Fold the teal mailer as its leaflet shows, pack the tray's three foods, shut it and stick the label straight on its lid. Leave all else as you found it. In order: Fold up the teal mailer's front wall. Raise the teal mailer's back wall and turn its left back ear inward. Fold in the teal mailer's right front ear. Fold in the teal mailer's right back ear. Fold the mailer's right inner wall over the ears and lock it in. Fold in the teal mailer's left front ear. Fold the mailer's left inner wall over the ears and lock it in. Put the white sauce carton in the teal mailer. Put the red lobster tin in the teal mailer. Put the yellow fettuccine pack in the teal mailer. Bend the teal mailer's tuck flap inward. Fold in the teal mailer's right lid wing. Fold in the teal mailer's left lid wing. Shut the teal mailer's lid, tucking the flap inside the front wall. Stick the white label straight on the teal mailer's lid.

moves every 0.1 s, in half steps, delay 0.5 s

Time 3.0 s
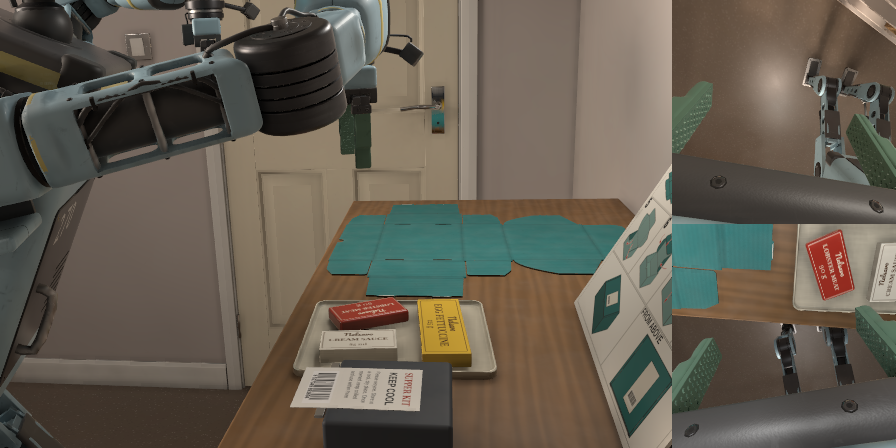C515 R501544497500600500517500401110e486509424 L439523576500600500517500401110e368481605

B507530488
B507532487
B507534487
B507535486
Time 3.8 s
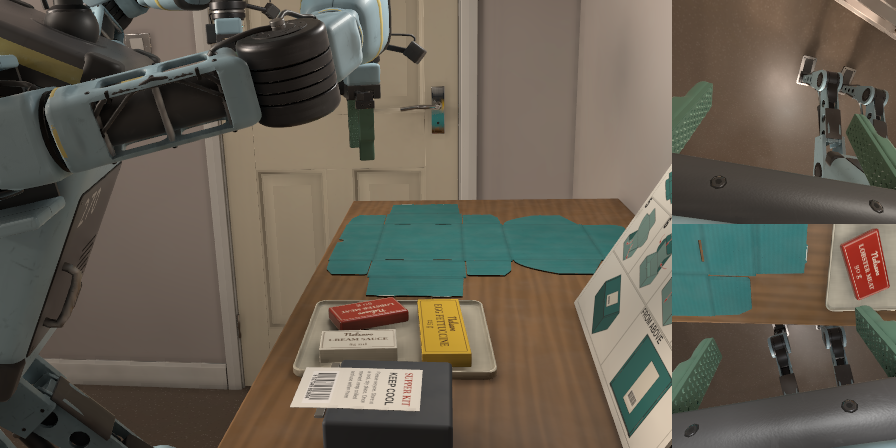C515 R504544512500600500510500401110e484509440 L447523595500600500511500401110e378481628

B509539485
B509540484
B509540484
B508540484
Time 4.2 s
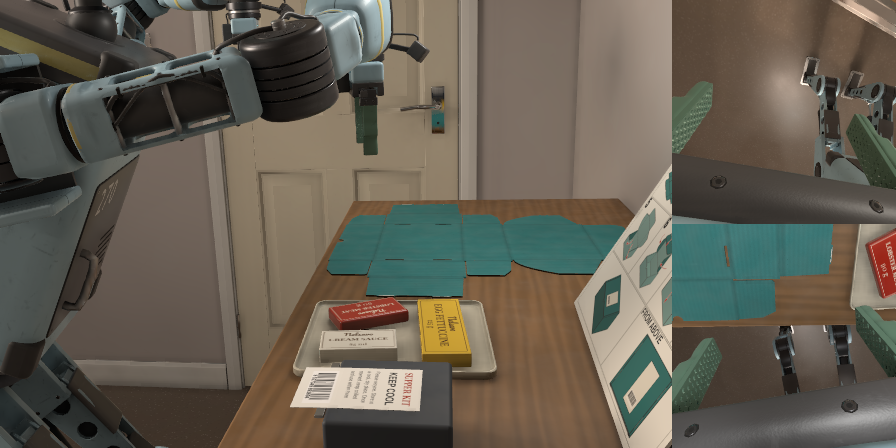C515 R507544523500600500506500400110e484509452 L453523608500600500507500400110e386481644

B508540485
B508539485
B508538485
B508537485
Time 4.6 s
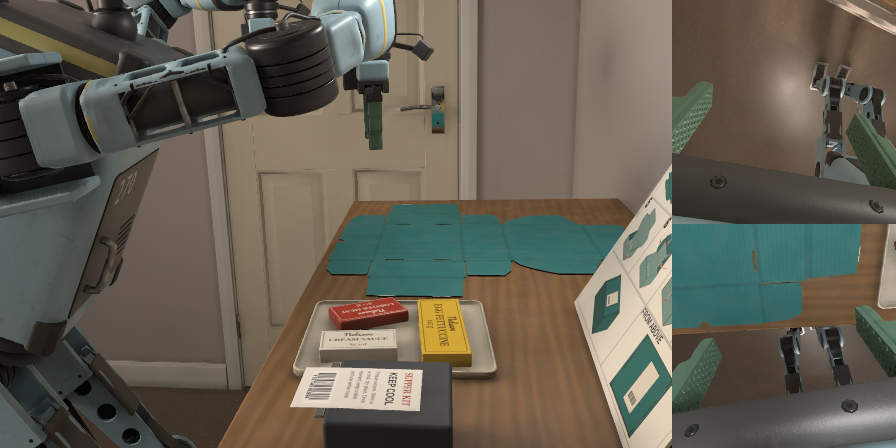C515 R510544535500600500502500400110e484509464 L460523622500600500502500400110e395481661

B508536486
B508535486
B507533487
B507532488
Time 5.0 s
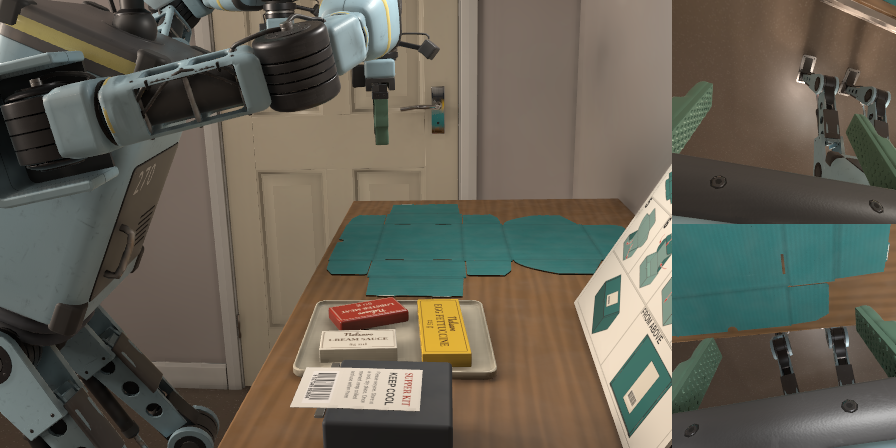C515 R514544546500600500497500400110e484509477 L468523636500600500497500400110e405481678

B506530488
B506528489
B505525490
B505523491
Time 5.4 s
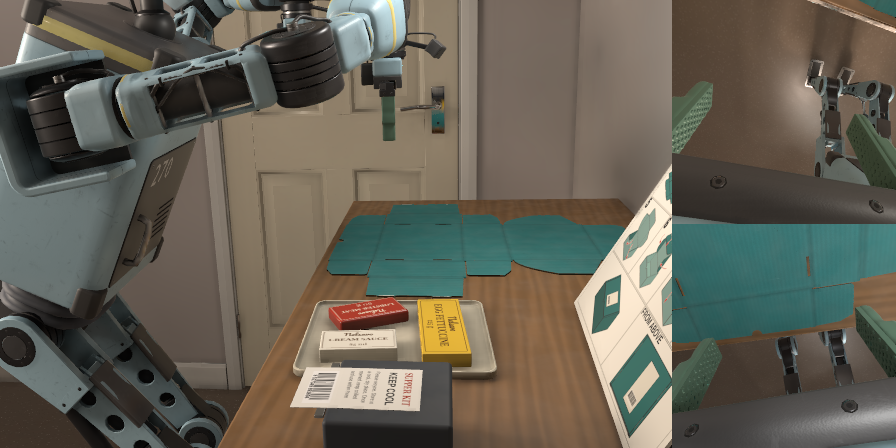C515 R518544556500600500493500400110e486509489 L476523648500600500493500400110e415481692

B504521492
B504518493
B503516494
B503513495
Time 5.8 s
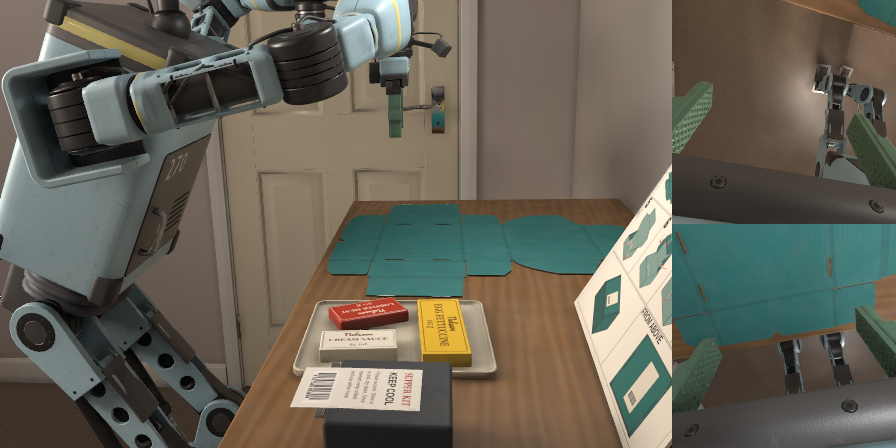C515 R522544565500600500489500401110e487509498 L483523658500600500489500401110e423481704

B502510496
B502507497
B501505498
hold
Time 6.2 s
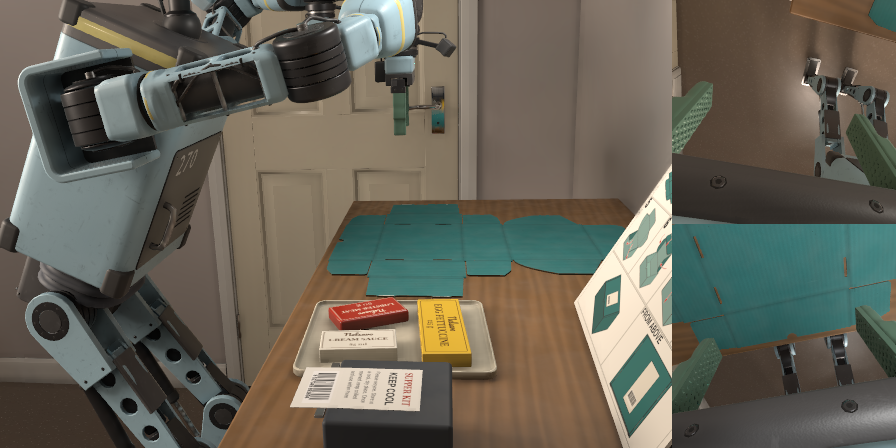C515 R525544571500600500487500401110e488509505 L488523665500600500487500401110e430481713

hold
hold
hold
hold
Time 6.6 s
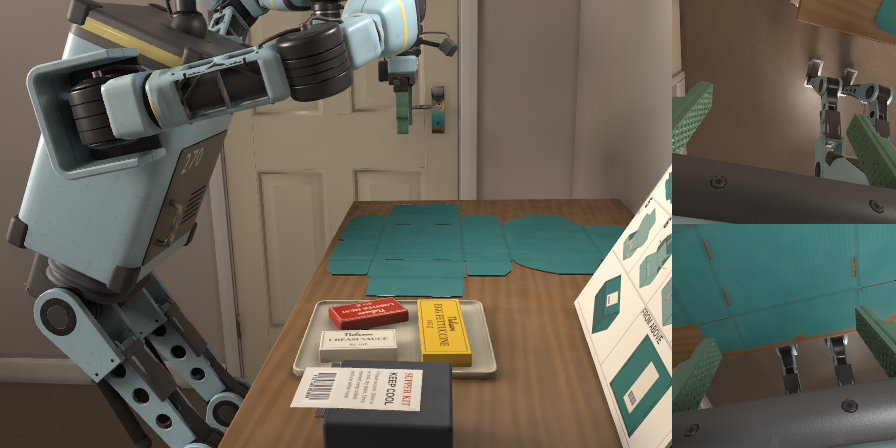C515 R526544574500600500485500401110e489509508 L491523668500600500486500401110e433481717

hold
R508518465509500492460e489500444 L500500500500500500490
R512538428518498487460e476514394
R514546409523498484460
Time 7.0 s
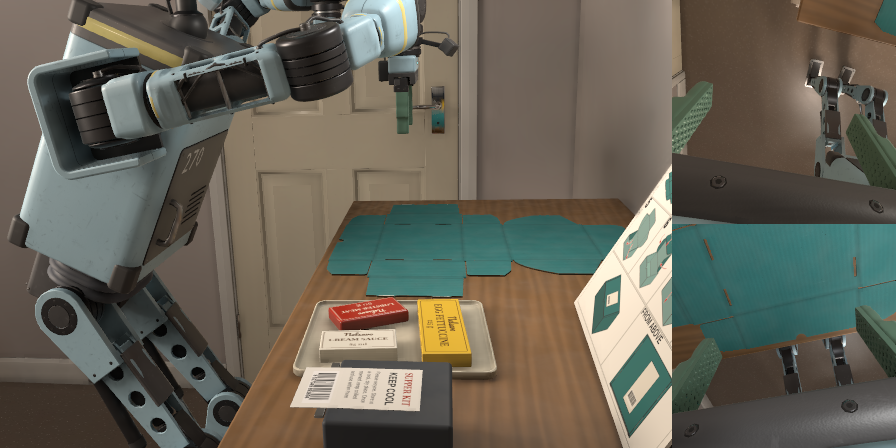C515 R526544574500600500485500401110e489509509 L491523668500600500486500401110e433481717

R516546412523498484500
R515546415522498485500
R515540422519498485500
R509526451513500490460
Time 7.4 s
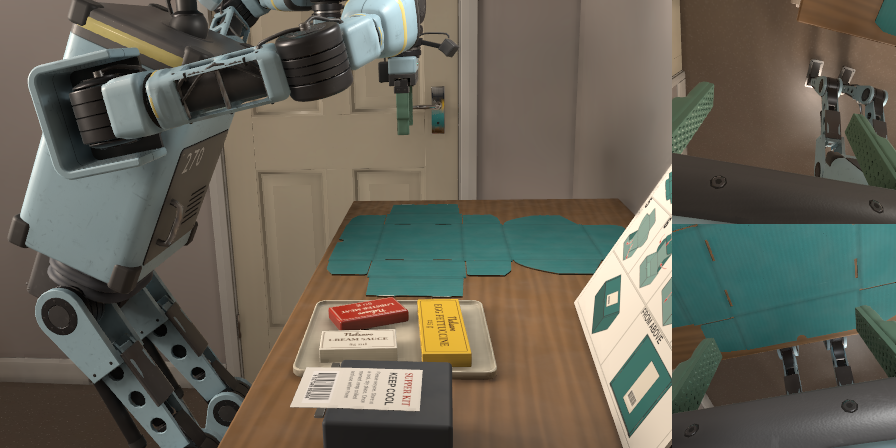C515 R527545572502600502485503401110e488509504 L491523669500600500486500401101e433481717

R502510483505500497460
R500500500500500500460
R501500502500500500460
R500500500500500500460
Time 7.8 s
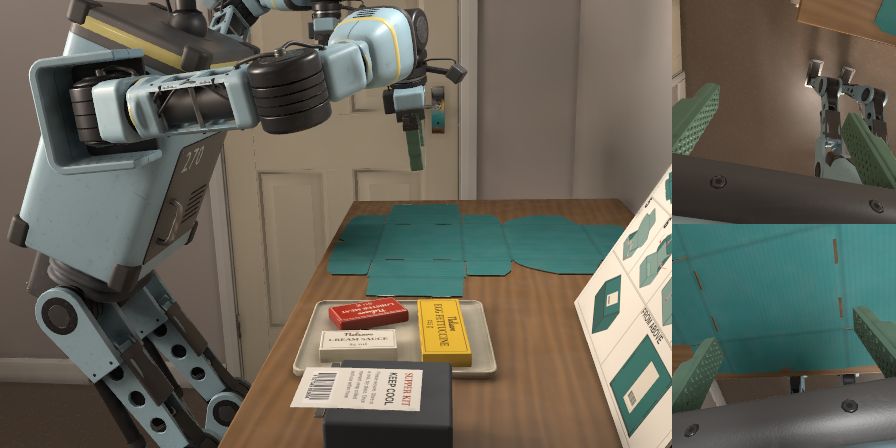C515 R530555553513597520488521403099e480518480 L491523668500600500486500401100e433481717

R500500500500500500473
hold
hold
R500500500
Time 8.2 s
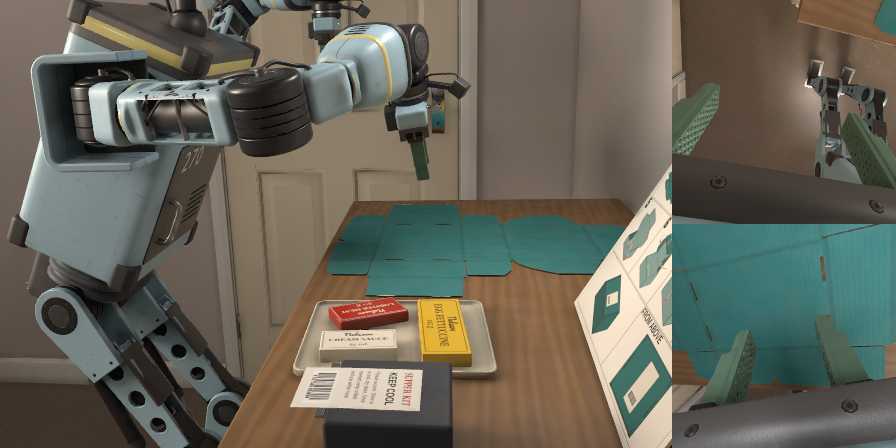C515 R531559546517595525490527404042e475522472 L491523668500600500486500401100e433480717

hold
L500500500
L501504502497500499500
L501506506495498499500
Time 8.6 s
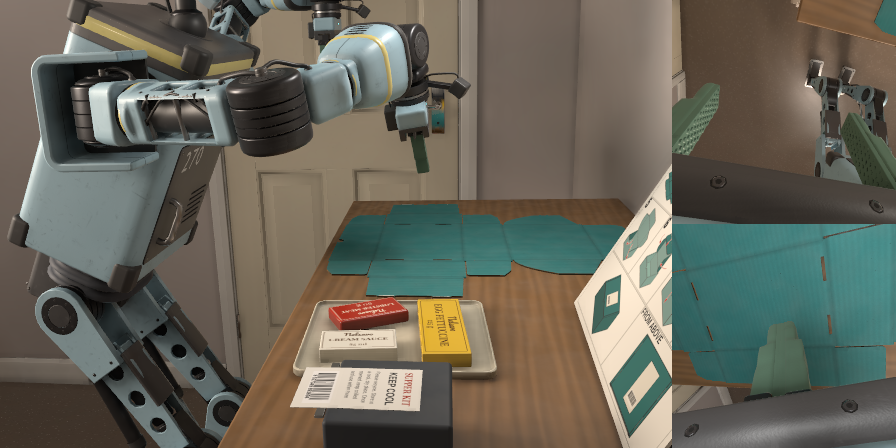C515 R531558546517595526490528404000e475522472 L491523668500600500486500401100e433480717

L503510510493498500500
L504514511491496501500
L506518510488496500500
L506524510487498498500e495546519
L508528507485498497500
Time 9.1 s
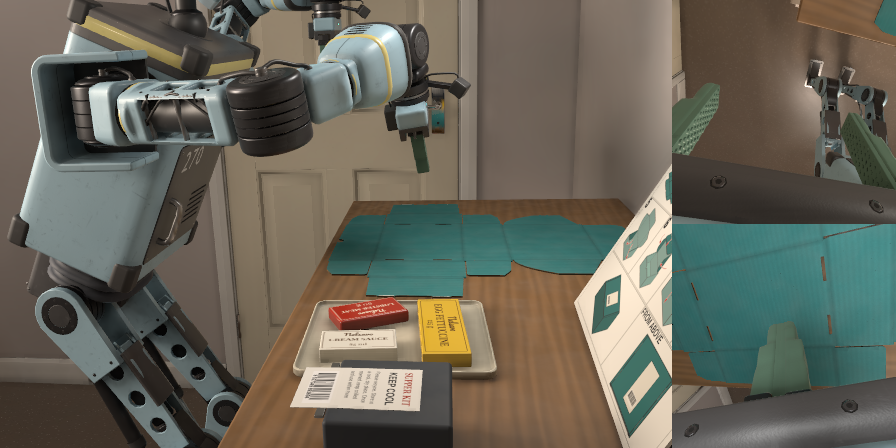C515 R531558546517595526490528404000e475522472 L491523668500600499486499401100e433481718

L510530501483500498500
L514534496483502498500e515564522
L517540490481504499500e523572519
L518542480482506501500e530572515
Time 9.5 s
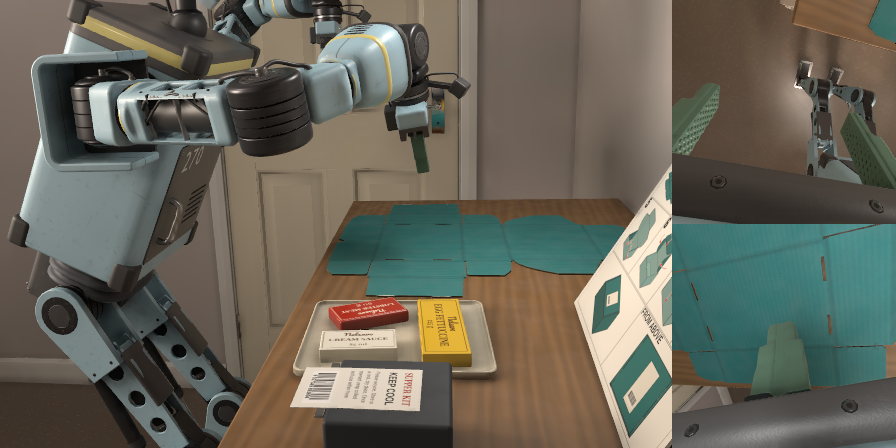C515 R531558546517595526490528404000e475522472 L492526670500600492488492401100e433488721

L521540469482508501500e537568508
L523540459484512500500e548568502
L524538449486516499500e557570495
Re502498499 L527534438487518498500e565564488
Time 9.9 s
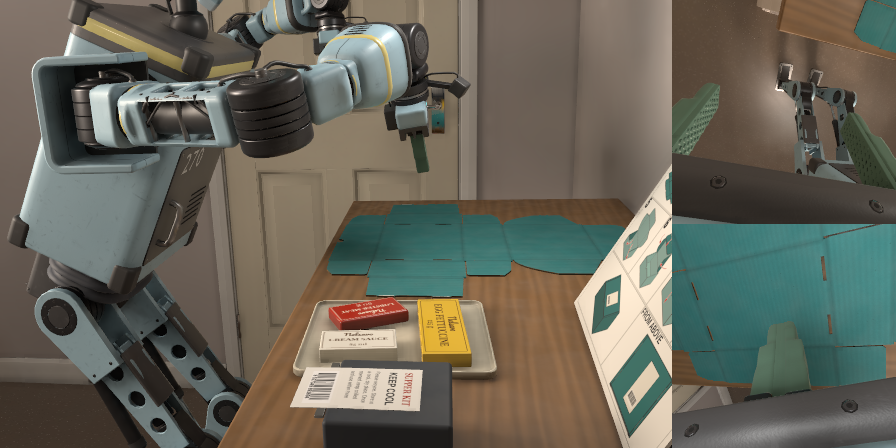C515 R531558546517595526490528404000e475522472 L495533671502598480488480403100e434501726

L526532429489520497500e573554479
L524526414491526496500e583548472
L520524410495528496500e586534464
L516518412499528494500e584518458
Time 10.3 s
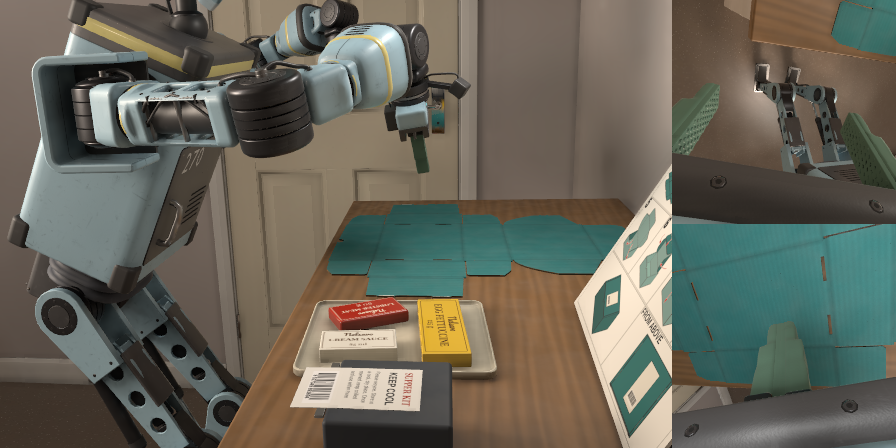C515 R531559546517595526490528404000e475523472 L499542665500594467482467407100e442516728

L512512412502528492500e583502452
L506510415507530492500e581494448
L503508417510530490500e578484443
L500506424512528489500e572474440
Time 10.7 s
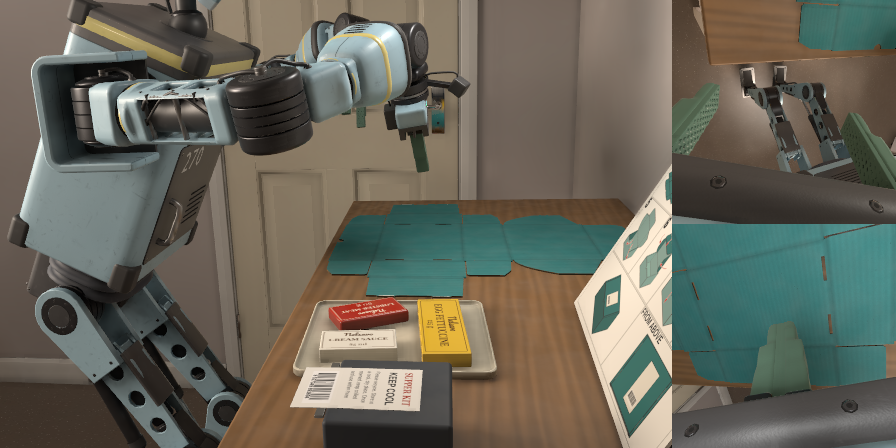C515 R531558547518595526490528404000e475522472 L504548650496591460467460414100e458528724

L497504430514526488500e562464443
L495506440515524487500e553458444
L497504446517522486500e547456445
L496504454517520486500e540454445
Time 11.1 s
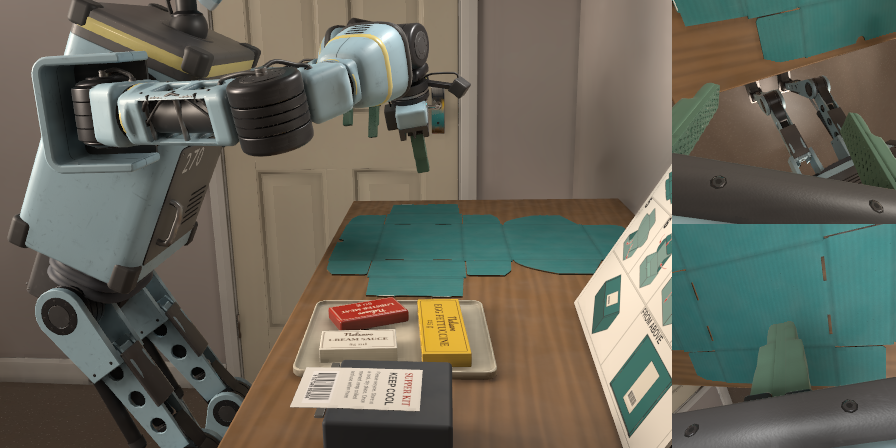C515 R531558547517595525490527404000e475522472 L507551631492593463447464423100e476530714

L497506463517518486500e531454450
L497504471517516486500e523454456
L499504478515514487500e519464461
L501502481514510488500e516468463
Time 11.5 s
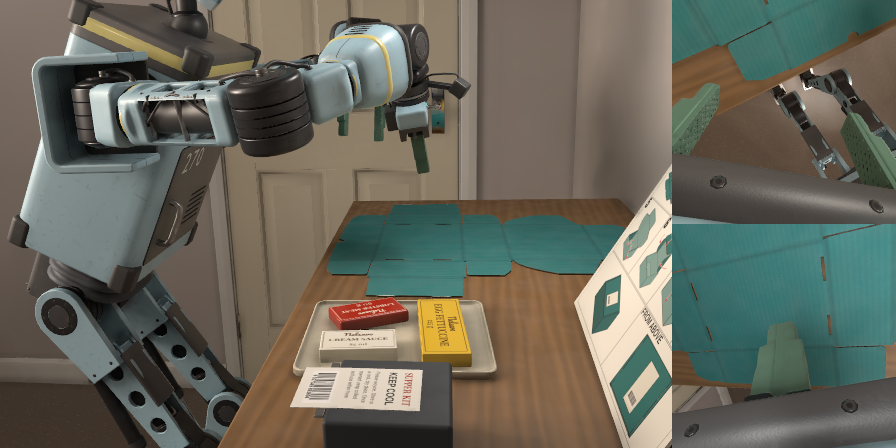C515 R531558546517595525490527404000e475522472 L507553616494597475430478432100e490523701

L502502487511508491500e511470471
L502502492509506492500e506476478
L501502495506504494500
L501502497503504498500e500488493
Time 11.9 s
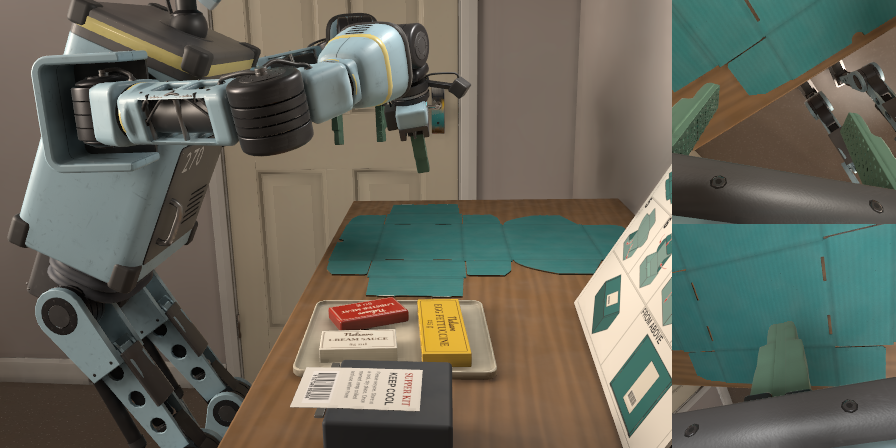C515 R531559546517595526490528404000e475522472 L506554608502599488420495441100e497513690

L499500498502502499500
hold
L500500500
hold
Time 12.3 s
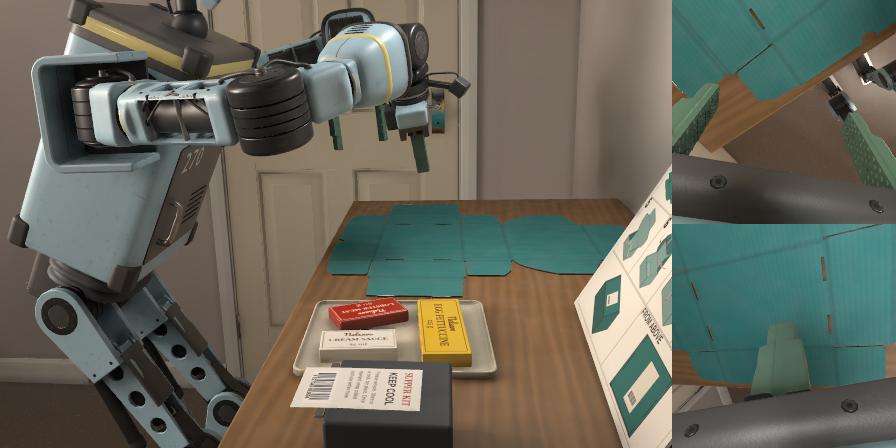C515 R531558546517595526490528404000e475522472 L506554605509600497416506446100e500506683

R501504502 L500502500500502500500
R509534520505500504500 L499522491501514502500
R519570545512500509500 L499544482503526501500
R523590556515498510500 L500556477504534502500
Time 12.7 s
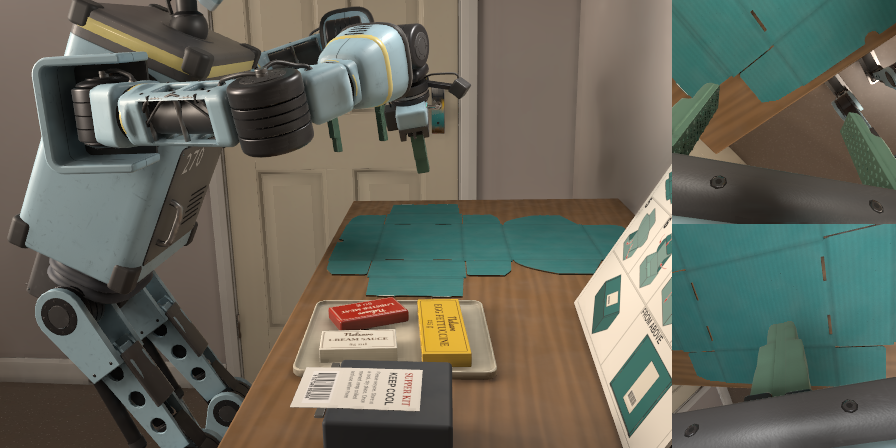C515 R531558546517595526490528404000e475522472 L506555604510599499415508448100e500504682

R521590557517498509500 L499556475504536502500
R519586553517498509500 L498556476503536501500
R515584547515500510500 L498556476503536501500
R511576531510500506500 L499554478502534503500
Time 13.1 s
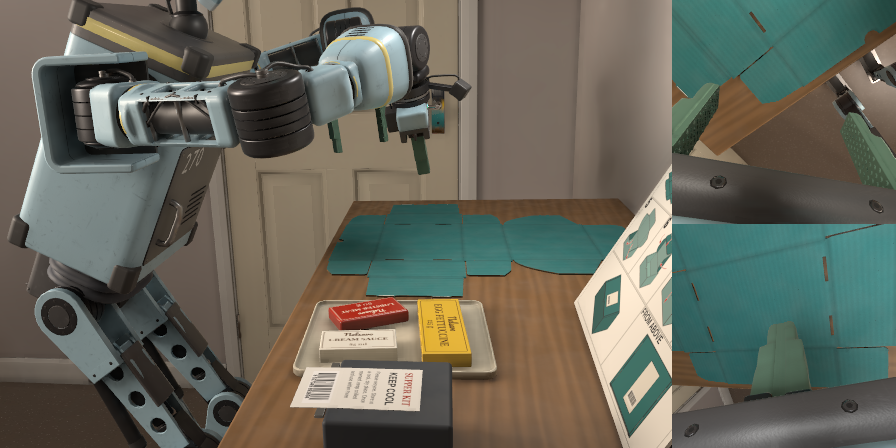C515 R532561548516595527489529405000e476524473 L506556604510599498413508451100e501505681

R507568517 L499556478504534502500e512526472
R503552505 L499556478503536501500e510524473
R501540502 L497556479503536501500e509526476
R500532500 L498558485501524502500
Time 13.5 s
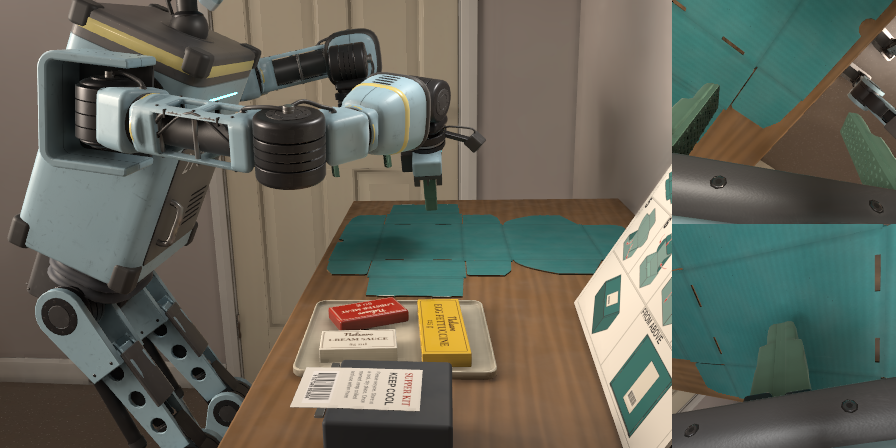C515 R537580560508592538488539409000e480536482 L506569598508600499403508476100e504512676

R500530500 L499558491501512502500
R500532500 L502554496500504500500
L502548499
L503538501
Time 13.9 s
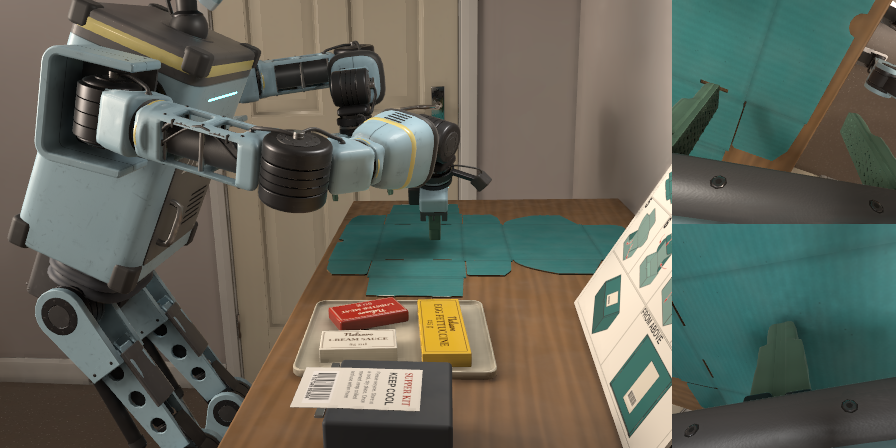C515 R538595565506591542487542410000e481544486 L506581593506600499400506502100e507518671

L504528500
L505524501
L505524501
hold
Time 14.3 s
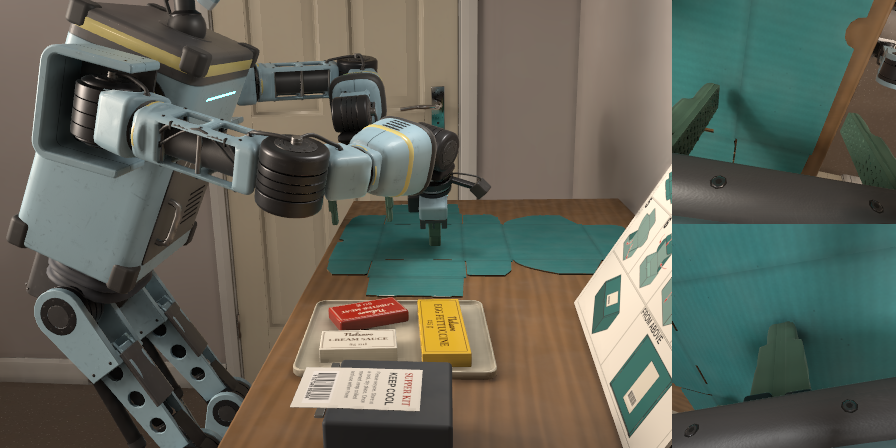C515 R538597565507590543487543411000e480546486 L505593591505600499401506514100e508525667

hold
R500536500 L512516500
R500542500 L516510500
L522506499
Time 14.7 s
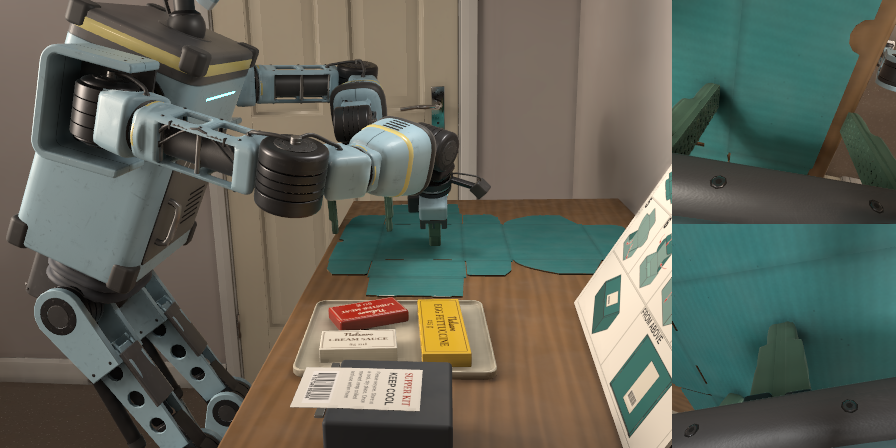C515 R538597565507590543487544411000e480546486 L505596591503600499401504515100e508528667

R500544500 L529502497499498491500
L535500496499498487500
L533500497499500487500
hold
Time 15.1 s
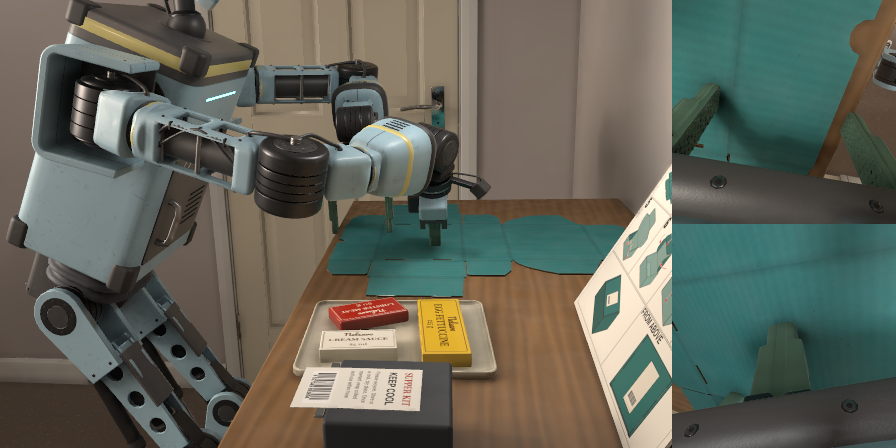C515 R538597565507590543487544411000e480546486 L505596591502600499401502515100e508528667

L523502500498498492500
L523498500
L522492499
L520486498499498494507e501482497
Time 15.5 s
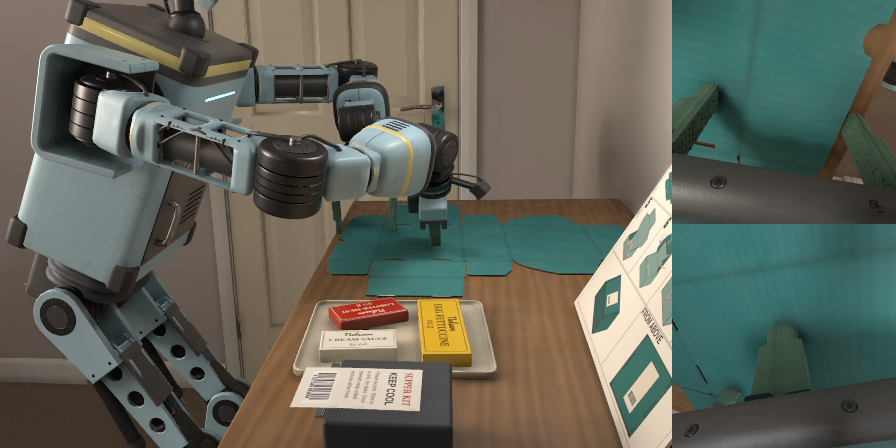C515 R538597565507590543487544411000e480546486 L507596590505600499401505515102e508528667

L517482497
L519476496499498494500
L520472495498498492500
L525466495497498488500
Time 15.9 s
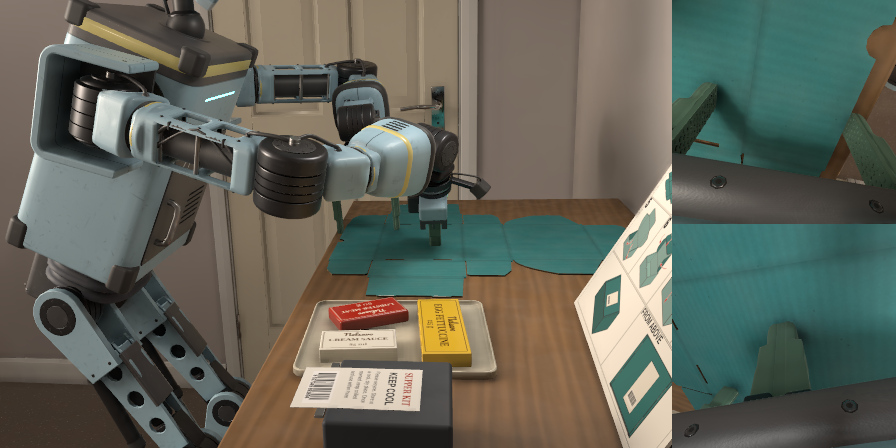C515 R538597565508590543487544411000e480546486 L508596591507600499401507515103e508528667

L529460495497498483500
R497540502 L540452493495498480500
R497536502 L551448492495498480500
R497534502 L566454490496498489500
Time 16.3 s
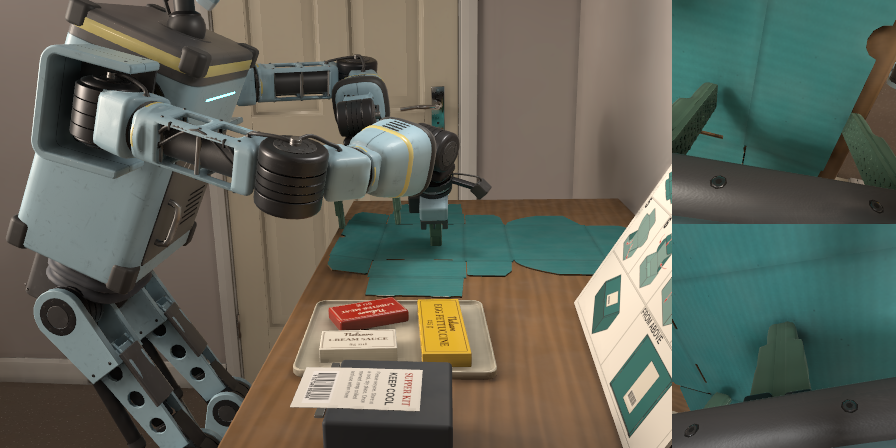C515 R539597565508590543487544411000e480546486 L509592591508600499401509515103e508525667

R497530502 L564466491499500503500
L567482491503500512500
L569502492503500517500e506498474
L571520491503500517500
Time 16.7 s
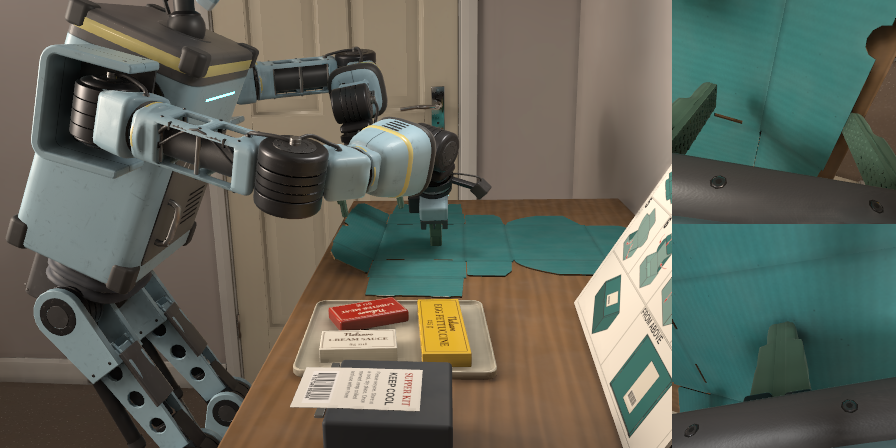C515 R539597565508590543487544411000e480546486 L511585590516599498403516515104e508520668

L567530491503500512500
L556540493502500508500
L545544495500500504500
L533546497
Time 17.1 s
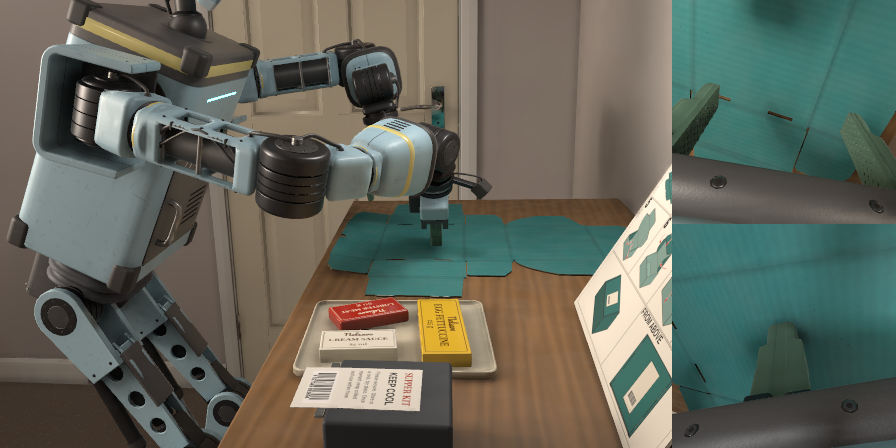C515 R539597565507590543487543411000e480546486 L525577588518598497403518514100e508517666

L524542498
L518538499
L513534499
L509522499
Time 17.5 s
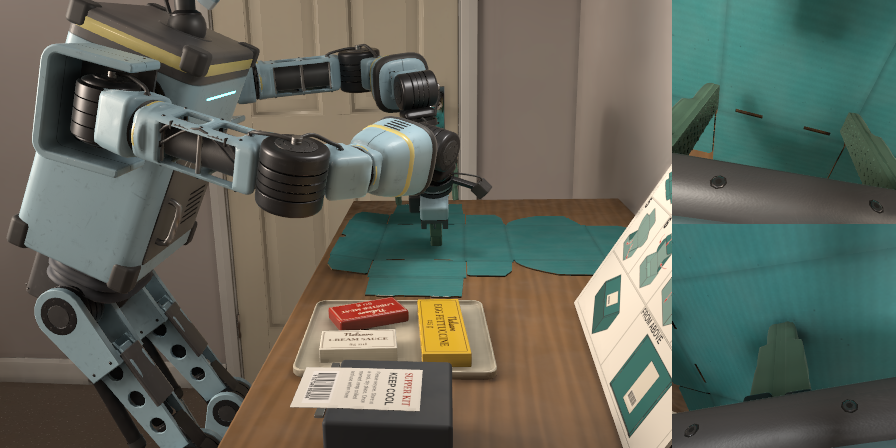C515 R539597565507590543487544411000e480546486 L538582586508600499401508515100e510521659

hold
hold
hold
hold
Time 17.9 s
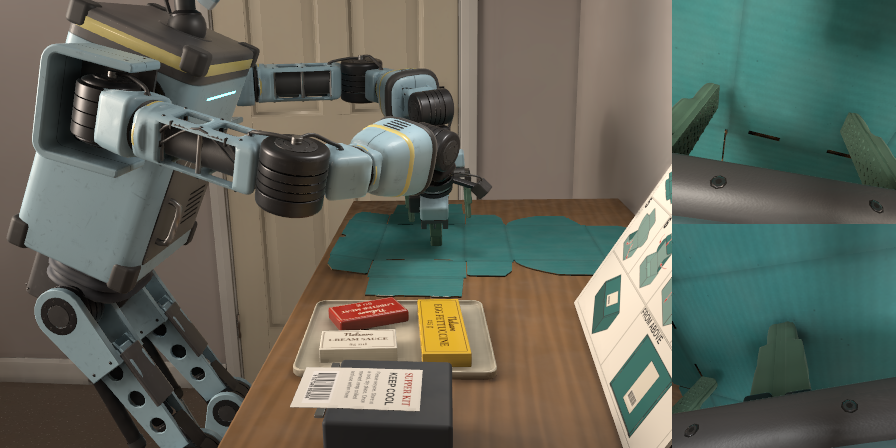C515 R539597565507590543487543411000e480546486 L544591585507600499401507515100e510526656

hold
L504504500
hold
L504504500
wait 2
L494468501
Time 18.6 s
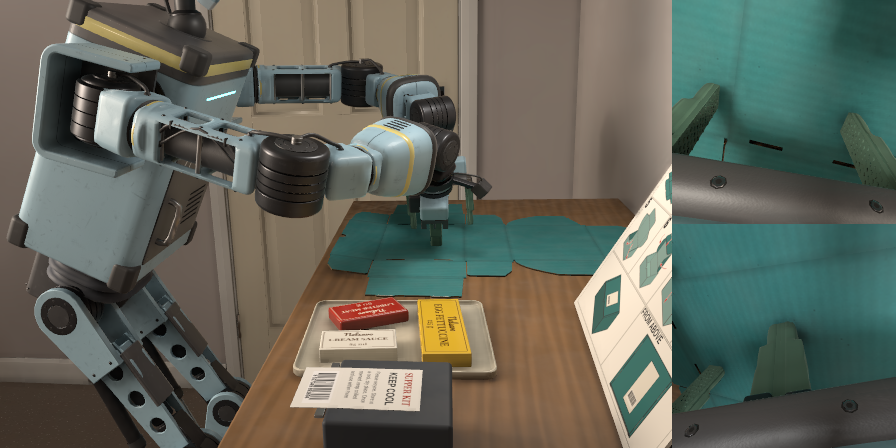C515 R539597565507590543487544411000e480546486 L544593585507600499401507515100e510527656

L479436503e498460517
L454444508e497460527
Re502506503 L428476512e495480535
L410498515e493494539
L402502515499502503500e492496535
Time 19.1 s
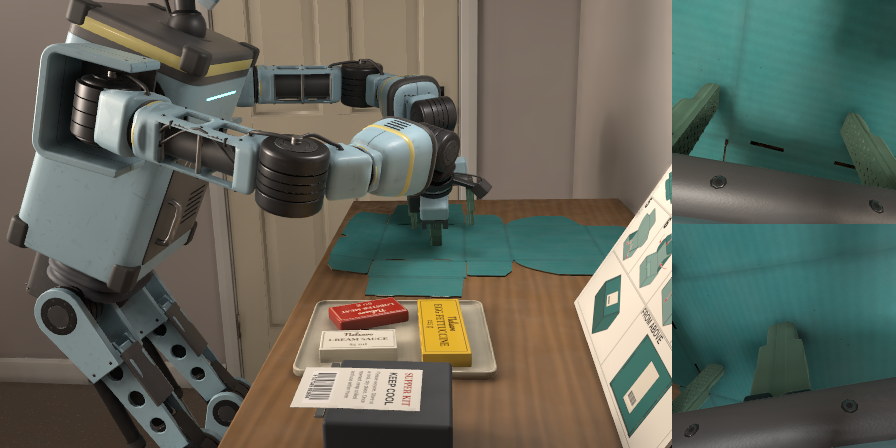C515 R539597565507590543487544411000e480546486 L545594585507600499401507515100e510528656

L401512516e493500532
L408516516e495504519
L428526512
L454540508
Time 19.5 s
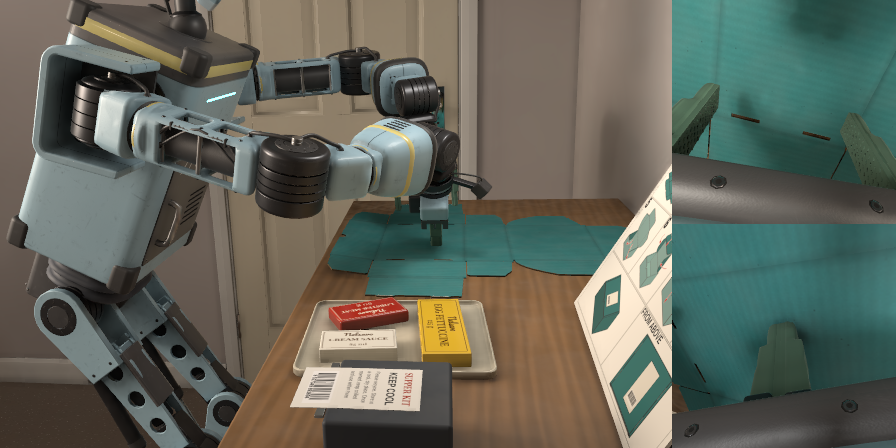C515 R539597565507590543487544411000e480546486 L535584587507600499401507515100e510521661

L480548505502502503500
L497546502
L503540498
L502532499498500501500
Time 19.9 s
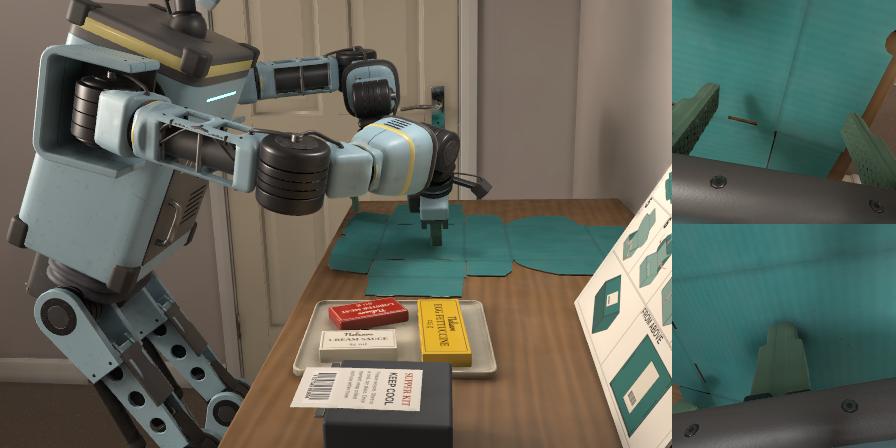C515 R539597565507590543487543411000e480545486 L513585590507600499401507515100e508521668

L503518501
hold
hold
L503514501
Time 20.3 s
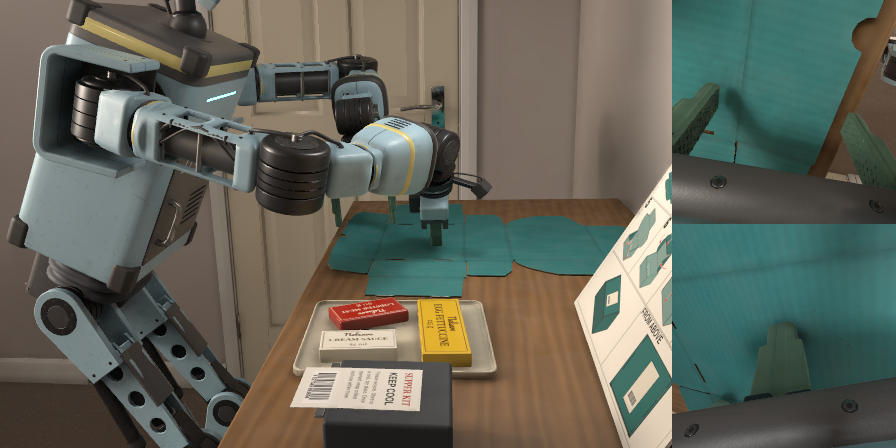C515 R539597565507590543487543411000e480545486 L507594592506600500401506516100e508526668

hold
R498538501498502504500 L509510499
R500544500 L517508497
R500546500 L524506498499500494500
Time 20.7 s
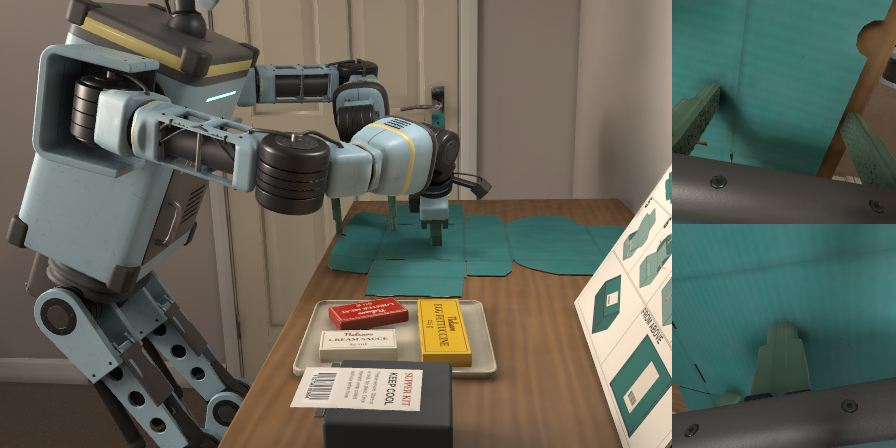C515 R539597565508590543487543411000e480545486 L507596591504600499401504516100e508528668

L530504496499500491500
R500546500 L533502497498498489500
L530502496498498489500
R500546500497502502500 L529504497
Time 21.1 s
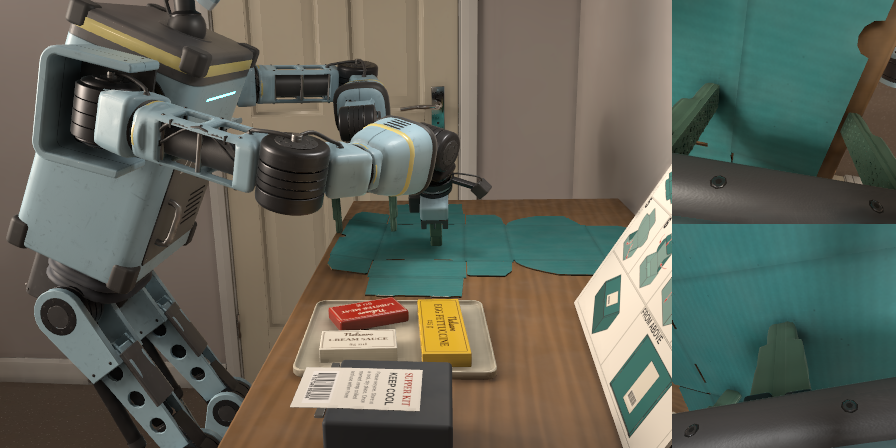C515 R539597565508590543487544411000e480545486 L507596591503600499401503516101e508528668

L526504497
L524500498
L521494497498498492506e500486500
L521490497499498494500
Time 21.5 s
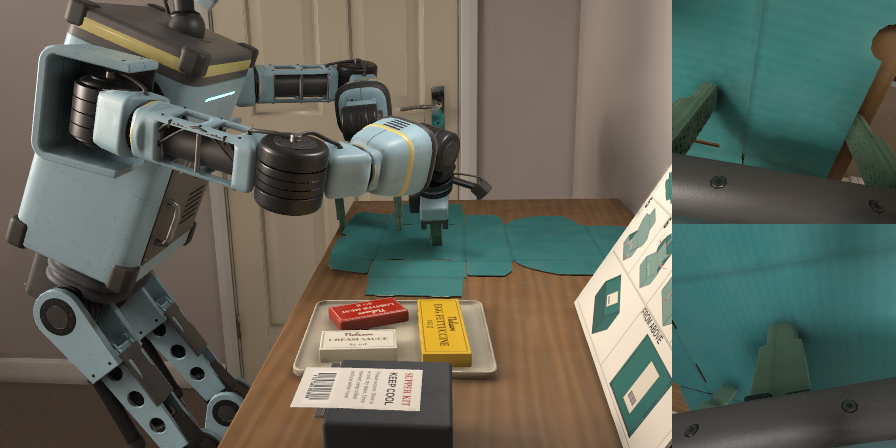C515 R539597565508590543487544411000e480545486 L509596591506600499402506517104e508528667

R497546502496500505500 L518486494
L518482494497498495500
L520478495498498492500
L522472494497498490500
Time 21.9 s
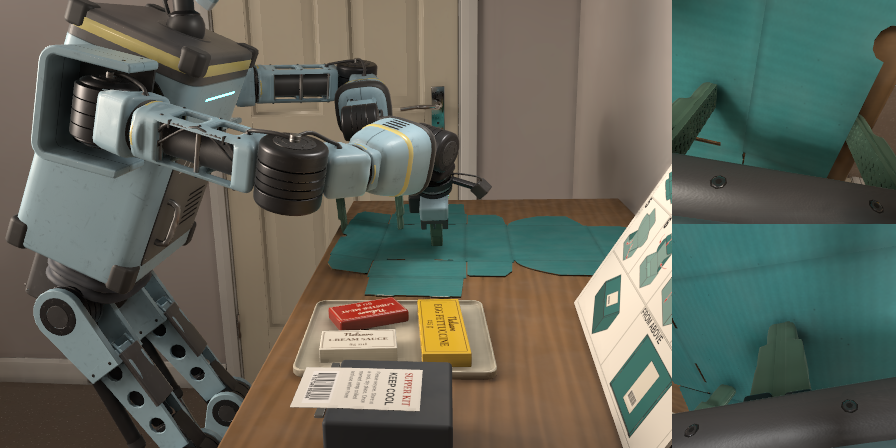C515 R539597564509590543486544411000e480545486 L510595591507600499402507517103e508527667

L525466495496498486500
R497542502 L531458494495498484500
R497538502 L539452491495498484500
R497534502 L554452490
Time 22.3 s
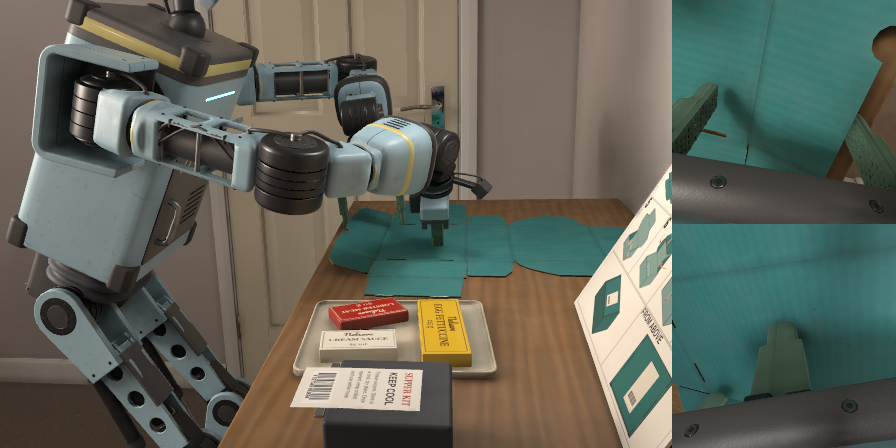C515 R539597564509590543486543411000e480545486 L511592591509600499402509517102e508525668

R497530502 L565458488
L575474486501498506500
L578494487504500514500e506494471
L579514489502500515500
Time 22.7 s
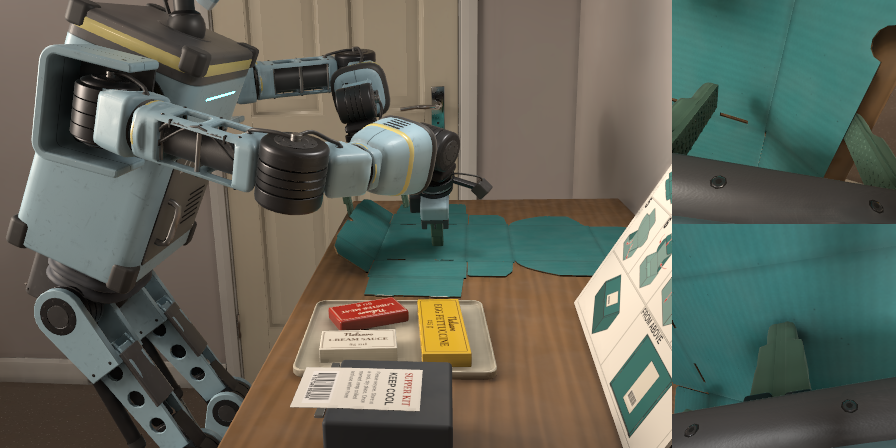C515 R539597564508590543486543411000e480545486 L514585591518598497403518516102e508521668

L576528491502500511500
L565540492502500508510
L554548494
L541550495500500500495
